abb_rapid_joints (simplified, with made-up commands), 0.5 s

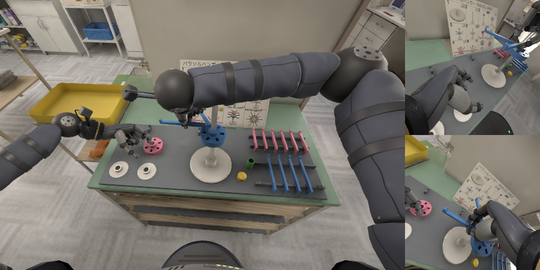R joints 97 10 -92 108 60 -97 103, 481 50 254, 2 -1 -100, 99 -11 2, 3, tips 15 36 124, 24 54 126, 6 54 126, -10 42 56, -22 42 51. L joints 33 63 -43 99 115 -57 7, 461 208 144, -44 -66 -60, -89 43 17, 38, tips 15 -10 124, 15 -83 126, 6 -44 74, -10 -40 66, -21 -39 60. Torso joints 722. Base. Head 0 51. Camera 126 0 628, 63 0 -78, 0 -100 0
T_ROB_R: MoveAbsJ [97.2,9.8,-92.2,108.3,59.6,-96.6,103.1], v10, fine, tool0;
T_ROB_R: g_MoveTo 3.1;
T_ROB_R: Set_thumb [15.2,36.2,124.4];
T_ROB_R: Set_index [24.3,54.3,125.5];
T_ROB_R: Set_middle [6.0,54.3,125.5];
T_ROB_R: Set_ring [-10.0,42.4,56.1];
T_ROB_R: Set_little [-21.8,41.8,50.7];
T_ROB_L: MoveAbsJ [33.2,62.9,-43.4,98.6,114.9,-56.9,6.9], v10, fine, tool0;
T_ROB_L: g_MoveTo 38.5;
T_ROB_L: Set_thumb [15.3,-9.8,124.4];
T_ROB_L: Set_index [15.3,-83.0,125.6];
T_ROB_L: Set_middle [6.0,-43.6,74.3];
T_ROB_L: Set_ring [-9.6,-40.1,66.5];
T_ROB_L: Set_little [-21.2,-38.9,59.9];
Set_torso [721.9];
Set_base [0.0,0.0,0.0];
Set_head [0.0,50.9];

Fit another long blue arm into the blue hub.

T_ROB_R: MoveAbsJ [96.1,9.9,-93.2,108.4,58.3,-96.1,103.7], v30, fine, tool0;
T_ROB_R: g_MoveTo 0.0;
T_ROB_R: Set_thumb [16.9,50.7,119.5];
T_ROB_R: Set_index [22.4,46.7,122.7];
T_ROB_R: Set_middle [5.5,46.3,121.7];
T_ROB_R: Set_ring [-10.6,41.9,56.7];
T_ROB_R: Set_little [-21.4,41.8,50.6];
T_ROB_L: g_MoveTo 38.7;
T_ROB_L: Set_thumb [15.3,-9.7,124.3];
T_ROB_L: Set_index [15.3,-82.6,125.5];
T_ROB_L: Set_middle [6.6,-43.7,74.4];
T_ROB_L: Set_ring [-9.6,-40.9,66.0];
T_ROB_L: Set_little [-21.0,-38.9,60.3];
